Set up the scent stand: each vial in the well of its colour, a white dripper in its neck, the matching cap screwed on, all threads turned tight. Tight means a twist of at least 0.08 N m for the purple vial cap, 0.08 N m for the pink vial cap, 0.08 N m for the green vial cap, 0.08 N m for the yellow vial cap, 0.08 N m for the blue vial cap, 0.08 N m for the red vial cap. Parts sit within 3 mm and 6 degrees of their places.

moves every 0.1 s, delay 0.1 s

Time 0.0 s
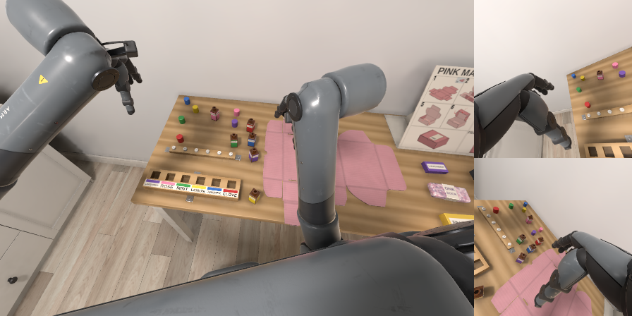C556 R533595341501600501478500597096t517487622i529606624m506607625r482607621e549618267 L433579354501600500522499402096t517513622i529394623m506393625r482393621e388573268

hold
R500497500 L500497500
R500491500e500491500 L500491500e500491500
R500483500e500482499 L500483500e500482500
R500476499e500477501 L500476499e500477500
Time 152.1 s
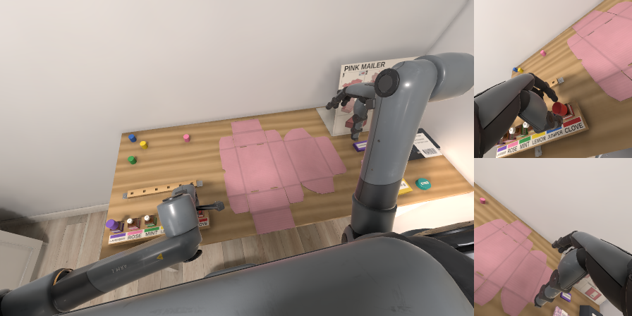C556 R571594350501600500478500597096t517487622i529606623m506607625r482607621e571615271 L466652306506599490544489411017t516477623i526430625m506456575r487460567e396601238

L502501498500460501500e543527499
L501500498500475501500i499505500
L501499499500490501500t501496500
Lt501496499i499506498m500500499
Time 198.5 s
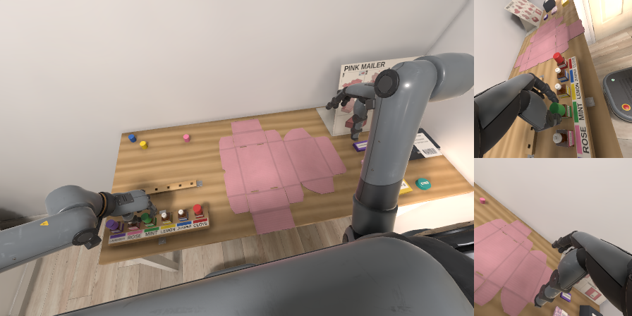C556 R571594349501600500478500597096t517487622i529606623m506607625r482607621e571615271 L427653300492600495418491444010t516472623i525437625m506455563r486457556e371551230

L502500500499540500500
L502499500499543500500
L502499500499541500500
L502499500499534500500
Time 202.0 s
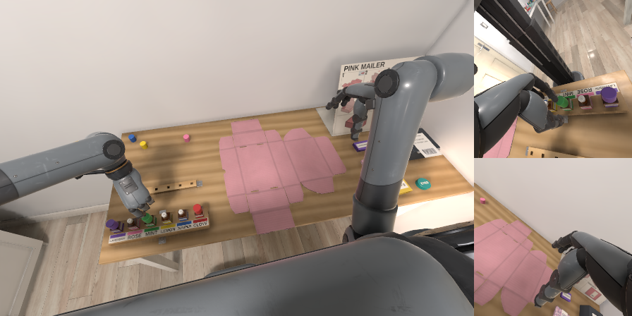C556 R571594350501600500478500597096t517487622i529606623m506607625r482607621e571615271 L425645308494600507434491575019t518478624i526430625m506456565r487458558e377558256

L480499544500458500500t499501500m500500505r500501505e502500505
L482500541501459500500m500501505r500501504e501500503
L483501538501459500500t499500500r500501504e501502502
L484501537501458500500m500500502e500500500
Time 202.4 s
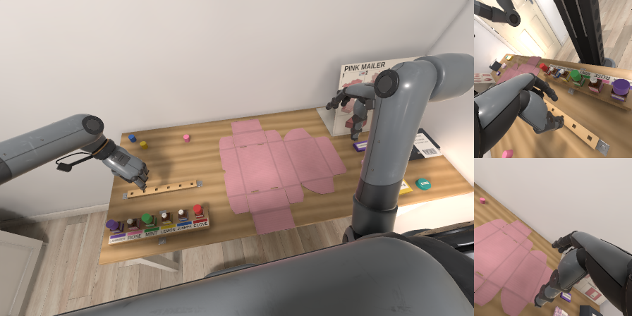C556 R571594349501600500478500597096t517487622i529606623m506607625r482607621e572615271 L416644327492600502403491524021t517480624i526428625m506456573r487459564e378558258

L484503536500458501500
L484504536500458501500
L484504536501459500500
L484505536501459500500
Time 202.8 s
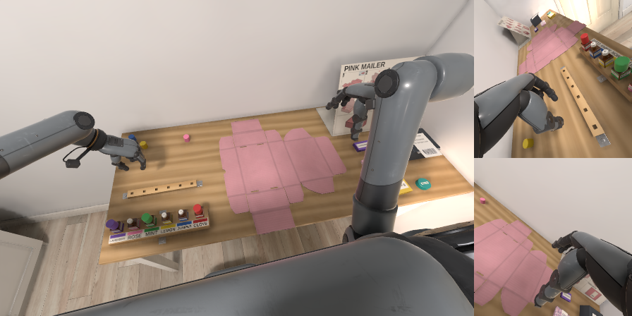C556 R571594349501600500478500597096t517487622i529606623m506607625r482607621e572615271 L409645343492600495408490463021t517479624i526428625m506456575r487460567e378559259

L484506536501458501500
L484508536501459501500e507499515
L483509538501459501500e510503518
L482512540500459501500e516511523
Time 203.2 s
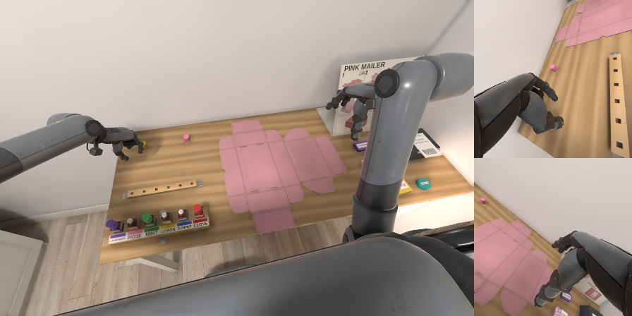C556 R571594350501600500478500597096t517487622i529606623m506607625r482607621e572615271 L402648358496599491447490416021t517479624i526428625m506456575r487460567e381559264

L481517543500459500500
L481520544501461501500
L484523537501468501500
L489522526501479502500
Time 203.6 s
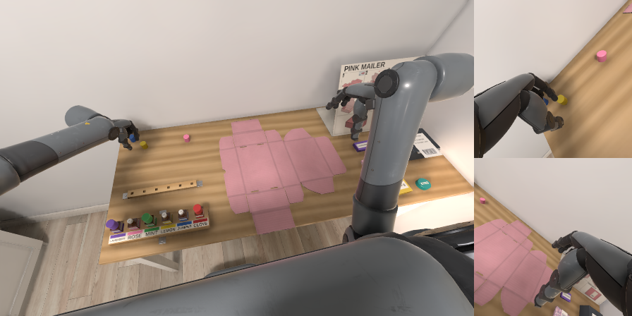C556 R571594350501600500478500597096t517487622i529606623m506607625r482607621e572615271 L393654376503599488504488401021t517479624i526428625m506456575r487460567e391567276

L494514514501489502500
hold
hold
hold
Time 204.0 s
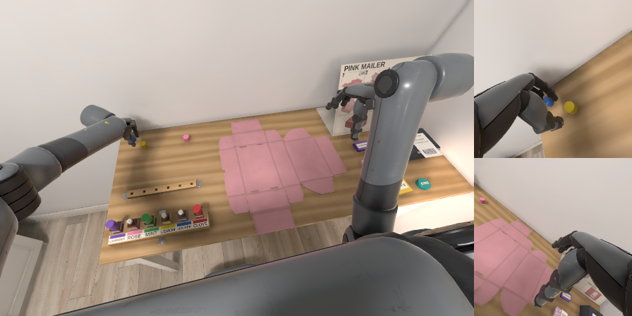C556 R571595349501600500478500597096t517487622i529606623m506607625r482607621e571615270 L390660383504599490524489404021t517479624i526428625m506456575r487460567e401573282

hold
hold
hold
L500501500
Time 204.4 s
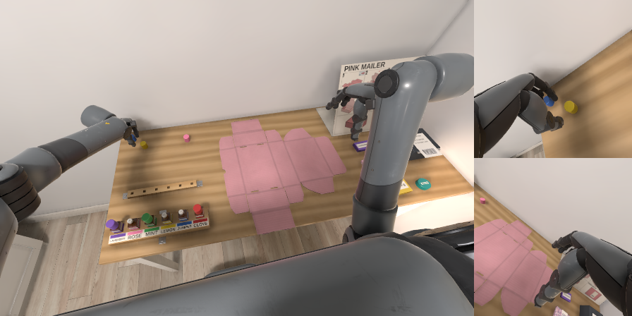C556 R571594349501600500478500597096t517487622i529606623m506607625r482607621e571615271 L390660383503599490524489403021t517479624i526428625m506456575r487460567e401573282

hold
hold
hold
hold
Le501508497
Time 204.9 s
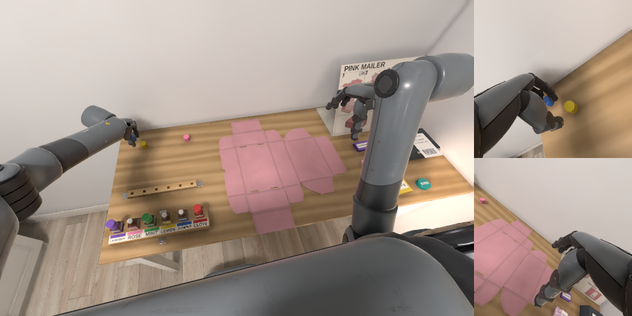C556 R571594349501600500478500597096t517487622i529606623m506607625r482607621e571615271 L390661384503599490524489403021t517479624i526428625m506456575r487460567e401573283

Le503515494
Le505516494
Le506515495
Le508515496
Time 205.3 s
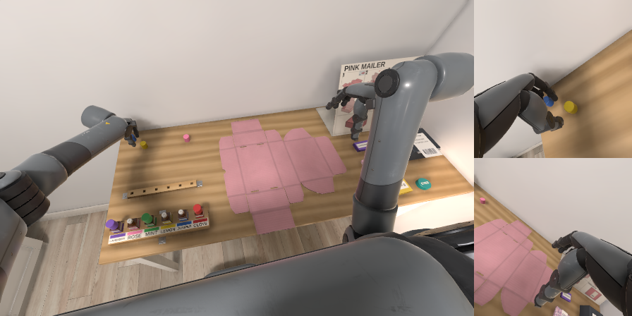C556 R571594349501600500478500597096t517487622i529606623m506607625r482607621e572615271 L390660384503599490524489403021t517479624i526428625m506456575r487460567e402578281

Le509514497
Le510513498
Le511513498
Le512512499
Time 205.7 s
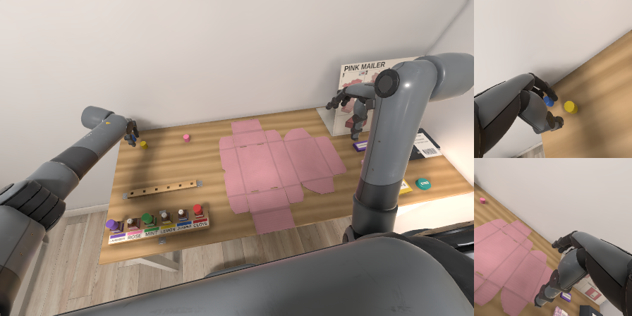C556 R571594349501600500478500597096t517487622i529606623m506607625r482607621e572615271 L390660384503599490524489403021t517479624i526428625m506456575r487460567e406584280

hold
hold
hold
L506507501
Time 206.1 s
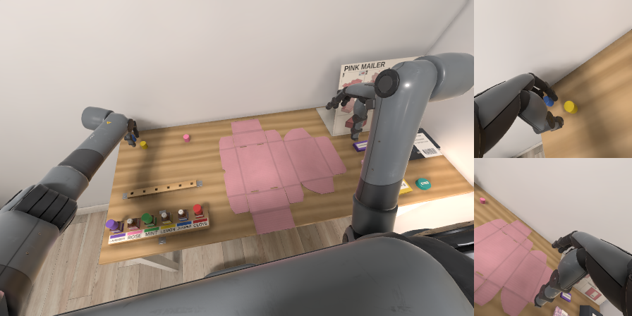C556 R571594349501600500478500597096t517487622i529606623m506607625r482607621e571615271 L390660384503599490524489403021t517479624i526428625m506456575r487460567e409587279

L512514502t500497500i499505499
L513519502t500495500i499507499
L508517501t500495500
L504511500t500495500i500505500
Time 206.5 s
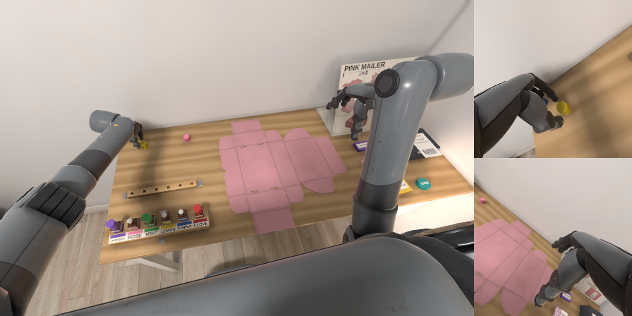C556 R571594349501600500478500597096t517487622i529606623m506607625r482607621e572615271 L394666384503599490524489403017t517477624i525432625m506456575r487460567e413587281

L501504500t500496500i500504500
Lt500501500i500502500
Lt501495499i500505499m500500499r500500499
Lt501489497i499510497m500500497r500500497
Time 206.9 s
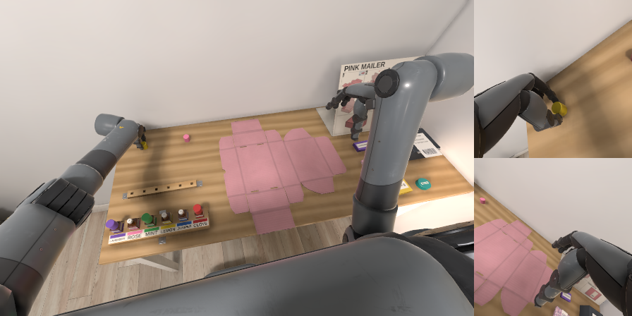C556 R571594350501600500478500597096t517487622i529606623m506607625r482607621e572615271 L395668384503599490524490403012t516474624i525436625m506456575r487460567e416587283

Lt502483495i499514495
Lm500500497r500500497
Lt503483496i499516495m500500497r500500497
L500498500i498517494m500500497r500500497
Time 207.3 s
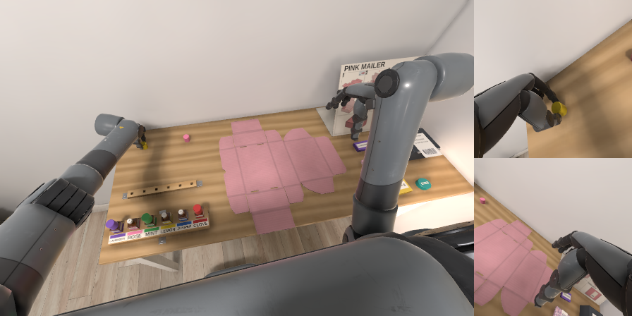C556 R571594349501600500478500597096t517487622i529606623m506607625r482607621e571615271 L395668384503599490524490403009t516472623i525437625m506456572r487459564e416587283

L501489499m500500497r500500497
L502479496500499500500t504483495m500500497r500500497
L507473485500498500500m500500497e479516470
L512470475500497500500m500500497r500499497e480522461
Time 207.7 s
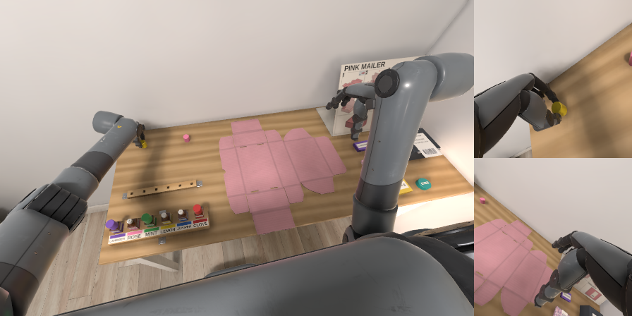C556 R571594349501600500478500597096t517487622i529606623m506607625r482607621e571615270 L395664384503599490524490404009t515471623i525437625m506456568r487459560e411589279

L516470464500496500500
L523475455500496500500i499518493m500500497
L527481449500495500500
L528486447500494500500m500499498r500499499
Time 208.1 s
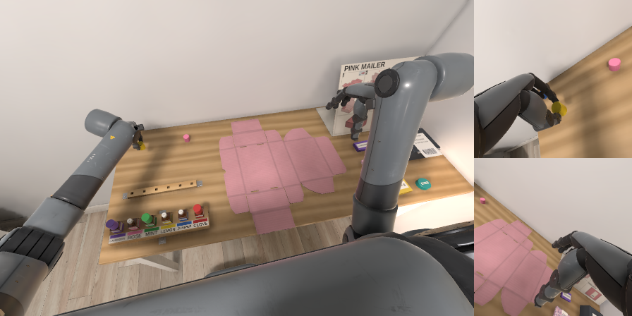C556 R571594349501600500478500597096t517487622i529606623m506607625r482607621e572615271 L403652369503600491529490405009t515471623i525437625m506456565r487458557e403598260

L529489446500493500500
L529492446499493499500
L529493446499494499500
L529495446500494500500e503507458
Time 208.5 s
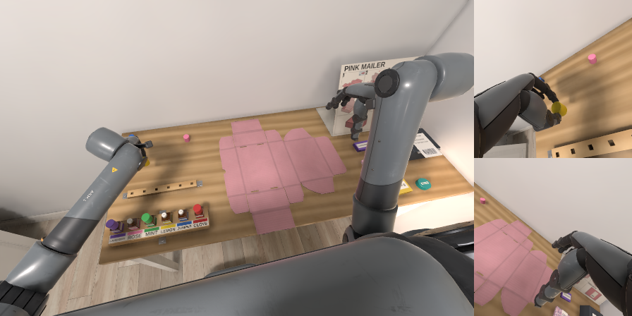C556 R571594350501600500478500597096t517487622i529606623m506607625r482607621e572615271 L415647346504600492539491408009t515471623i525437625m506455563r486458556e401605240

L529497446500494500500e505505458
L530499444499494500500e508504458
L530500445499494500500e510502458
L530501445499495500500e511500458
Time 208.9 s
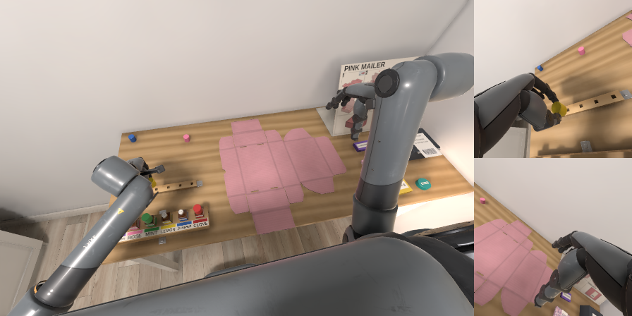C556 R571594350501600500478500597096t517487622i529606623m506607625r482607621e572615271 L427644323504600493547492412009t515471623i525437625m506455563r486458556e404607221

L526504453499496500500e509498463
L519508465
L511508479500499500500
L505505492
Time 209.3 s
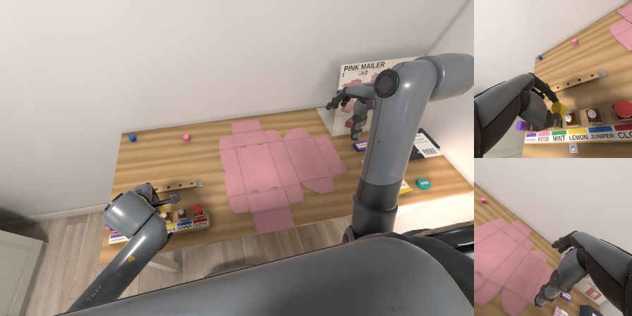C556 R571594350501600500478500597096t517487622i529606623m506607625r482607621e571615271 L438646304504600493552492415009t515471623i525437625m506455563r486458556e407606206

Lt505483495
hold
L500500500499500500500
hold
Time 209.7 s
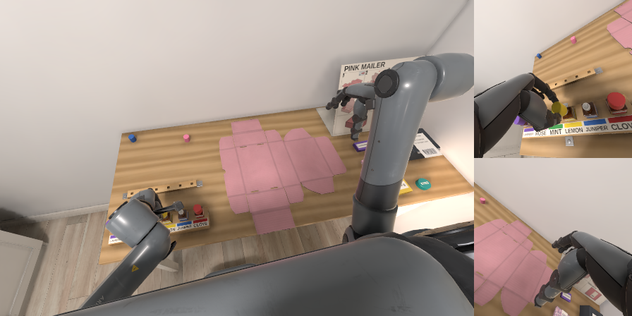C556 R571594349501600500478500597096t517487622i529606623m506607625r482607621e572615271 L439647301504600494552493415009t516471623i525437625m506455563r486458556e408606203

hold
L500501499501500499500
L499502499502500499500
L498503499503500500500
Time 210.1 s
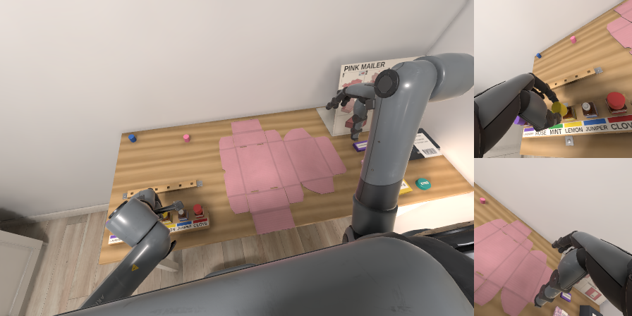C556 R571594349501600500478500597096t517487622i529606623m506607625r482607621e571615271 L439647301505600494552492415009t516471623i525437625m506455563r486458556e408606203

L499504500502500500500
L500506500
L500506500
L500506500
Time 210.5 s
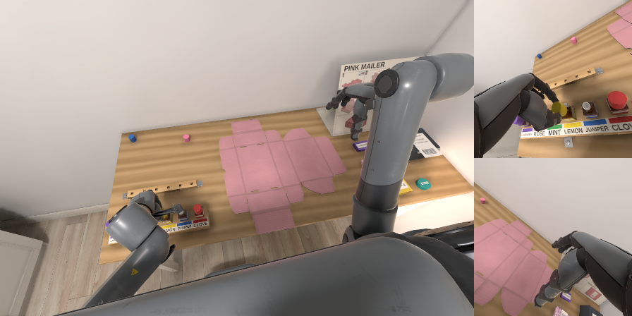C556 R571594350501600500478500597096t517487622i529606623m506607625r482607621e571615271 L439649301505600496552494415009t516471623i525437625m506455563r486458556e408605202

L500505500
L500505499
L500504499
L500502500
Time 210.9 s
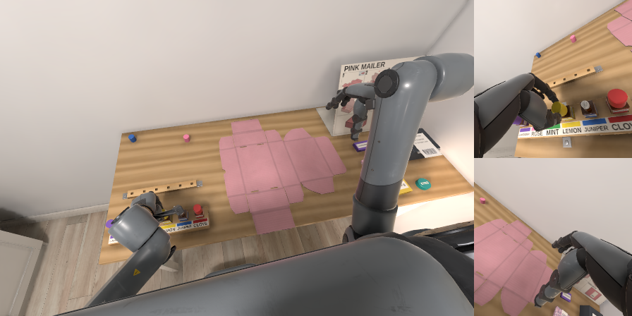C556 R571594349501600500478500597096t517487622i529606623m506607625r482607621e571615271 L439651301505600496552494415009t516471623i525437625m506455563r486458556e408605201

hold
L500500500
hold
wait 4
L500500501500514500500
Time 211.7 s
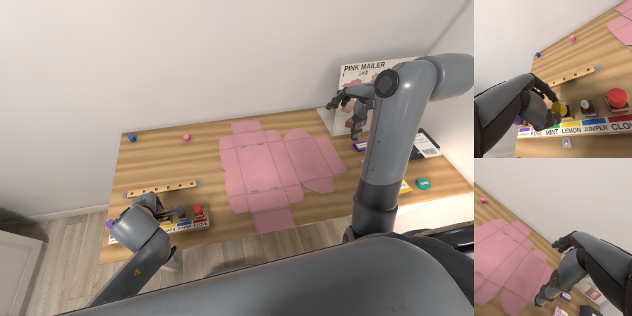C556 R571594349501600500478500597096t517487622i529606623m506607625r482607621e571615271 L439652301505600496552494415009t516471623i525437625m506455563r486458556e408605201

L500501502500530500500t505482495i498519492
L499501503500543500500
L500501503500550499500
L501500503500549499500e450449525
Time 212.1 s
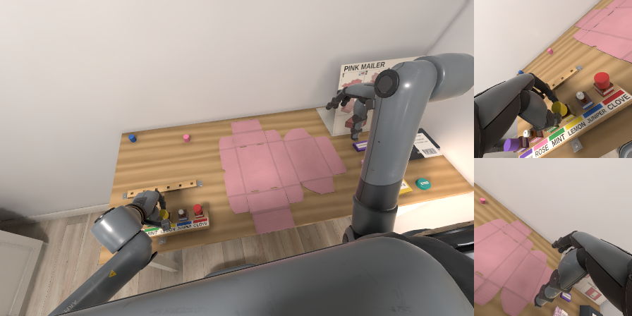C556 R571594350501600500478500597096t517487622i529606623m506607625r482607621e571615271 L439652302502600494507494400009t517472623i525437624m506455563r486458556e397597202

L502500502500545499500
L502500502500542499500
L502500502500541499500
L502501501500542500500
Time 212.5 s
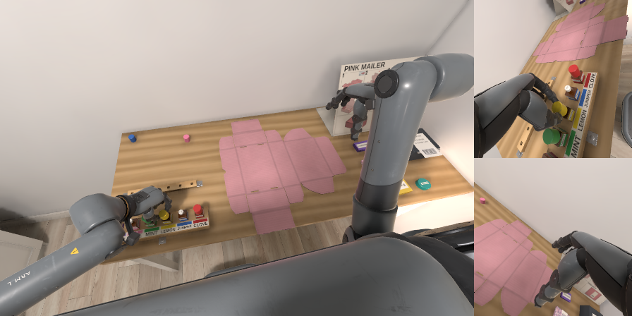C556 R571594349501600500478500597096t517487622i529606623m506607625r482607621e571615271 L440652303499600494444494417009t517472623i525437624m506455563r486458556e379576214

L501501501500544500500e489472542
L502501501499546500500
L503501500499547499500
L504500498499550499500
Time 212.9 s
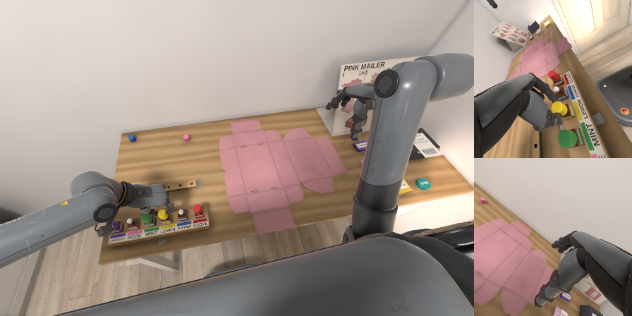C556 R571594349501600500478500597096t517487622i529606623m506607625r482607621e571615271 L440652304495600497405494468009t517472623i525437624m506455563r486458556e373564232

L504500498499554499500
L503500498499557500500
L503501497499557500500
L503501497499557500500
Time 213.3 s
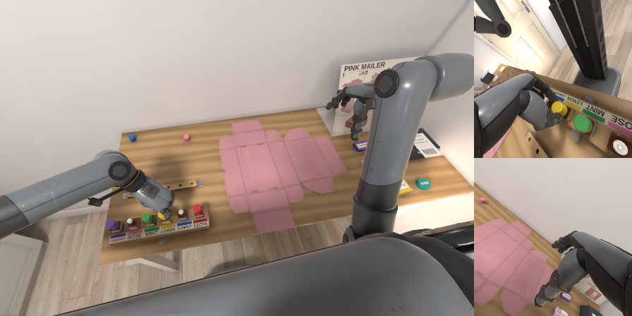C556 R571594349501600500478500597096t517487622i529606623m506607625r482607621e572615271 L442652303495600501411495545010t517472623i525437624m506455563r486458556e377569247

L502500496500557500500
L501500496500557501500
L500500496500556501500
L499500497500557501500
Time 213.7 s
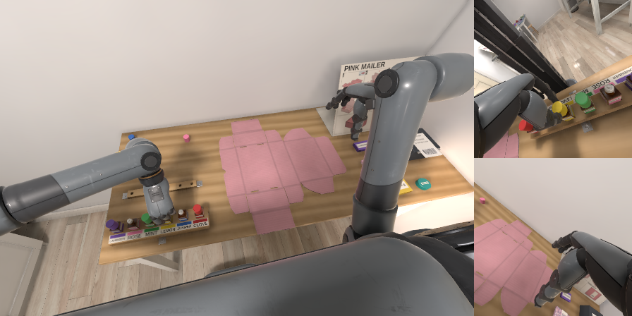C556 R571594349501600500478500597096t517487622i529606623m506607625r482607621e571615271 L442652301498600505474495596010t517472623i525437624m506455563r486458556e384573261

L499501497500557501500
L499501497500557501500e510486524
L498500497500555501500e508472527
L497500499500548500500e506473521
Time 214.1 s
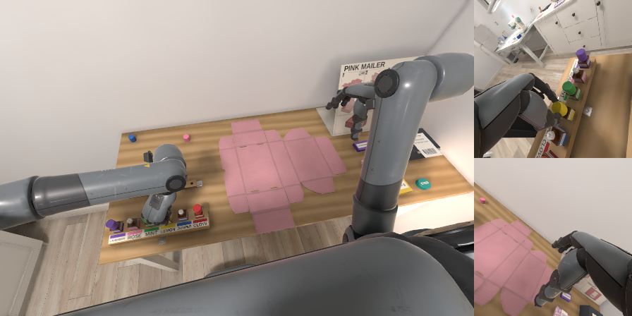C556 R571594350501600500478500597096t517487622i529606623m506607625r482607621e571615271 L442652300502600505555495583010t517472623i525437624m506455563r486458556e389571271

L497500499500538500500t502485496i499515495e506477516
L498500499500522500500t501494499i500506499
L499500500500506500500t500501500i500499500e502492505
L500497500500488500500
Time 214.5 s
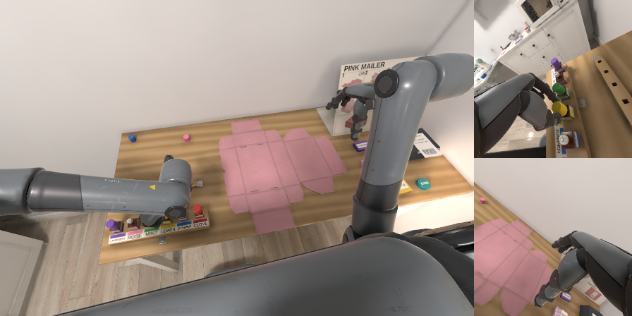C556 R571594350501600500478500597096t517487622i529606623m506607625r482607621e571615271 L441652300504600504587494550010t517472624i525436625m506455563r486458556e391561278

L501494501500472500500t500502500i500499500
L502492502500458500500t500502500i500498500
L502493501500448499500t500504500i500496500
L501496501500445499500
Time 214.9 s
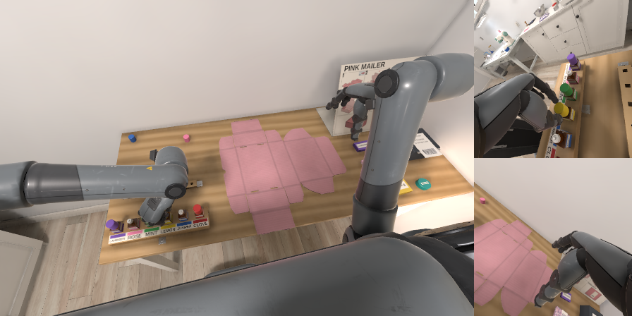C556 R571594349501600500478500597096t517487622i529606623m506607625r482607621e571615271 L441649300502600505554494584014t517475624i525434625m506455563r486458556e390561277

L500499502500444499500m500501505r500501504
L500500503500443499500t500501500i500498500m500502507r500502506e486499480
L500500503500443499500m500501508r500503507
L500499502500443500500m500500506r500501506
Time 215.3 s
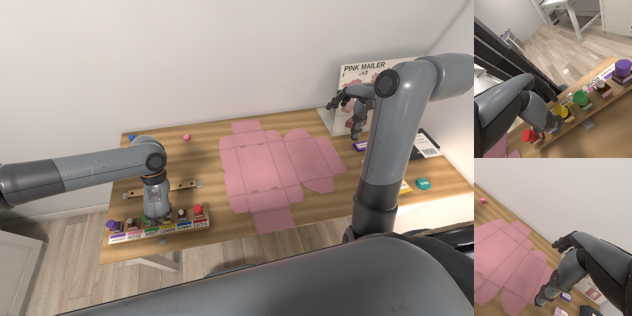C556 R571594349501600500478500597096t517487622i529606623m506607625r482607621e572615271 L442649301498600506474494596018t517478624i526431625m506457568r487459561e385562269

L499500502500444500500m500499505r500500504e481491467
L498500502501444500500r500499503
L498500502501443500500m500500502r500500502
L498500501501443500500e486484463
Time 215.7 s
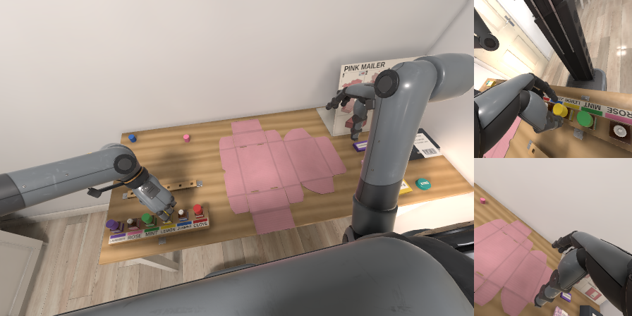C556 R571595349501600500478500597096t517487622i529606623m506607625r482607621e571615271 L441649302493600501411493544018t517478624i526430625m506456574r487460566e377558256

L497500500501445500500
L498500499501449500500e492495462
L499500499501455500500e495507461
L500500499501458500500
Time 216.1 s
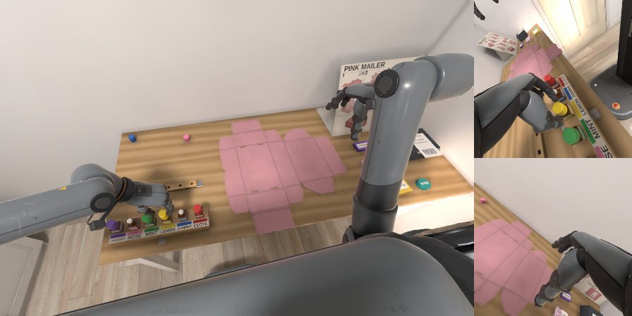C556 R571594349501600500478500597096t517487622i529606623m506607625r482607621e571615271 L440649302493600495406492468018t517478624i526430625m506456575r487460567e372553241

L499500499501458500500
L500499499501459500500
L501500498501455501500e508534465
L500500498501449501500
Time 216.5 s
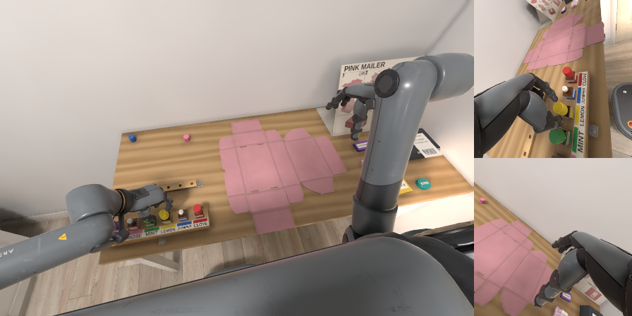C556 R571594349501600500478500597096t517487622i529606623m506607625r482607621e572615271 L439649302496600491442491419018t517478624i526430625m506456575r487460567e373560227

L499500498501444501500
L499499499501443501500
L500501499500443501500e535560491
L501504498500443502500
